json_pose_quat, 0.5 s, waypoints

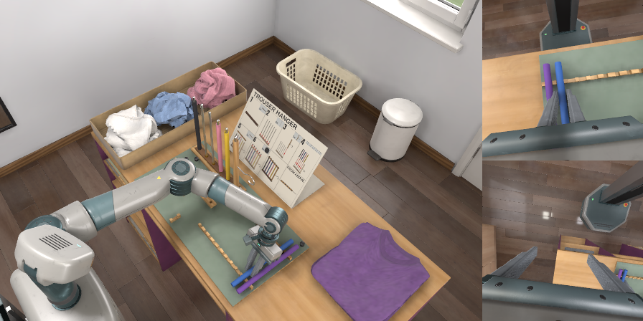R 332 -506 312, 0 0 -100, 0 100 0, 128. L 567 -74 35, -35 0 -94, 0 100 0, 21. Base. Camera 143 -552 1442, 39 49 -78, 79 -62 0
{"right": {"position": [0.332, -0.506, 0.312], "rotation": [0.001, 0.000, -1.000, -0.001], "gripper": 0.128}, "left": {"position": [0.567, -0.074, 0.035], "rotation": [0.176, 0.001, -0.984, 0.002], "gripper": 0.021}, "base": [0.000, 0.000, 0.000]}

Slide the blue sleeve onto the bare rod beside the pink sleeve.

{"left": {"position": [0.567, -0.072, 0.042], "rotation": [0.174, 0.001, -0.985, 0.001], "gripper": 0.014}}
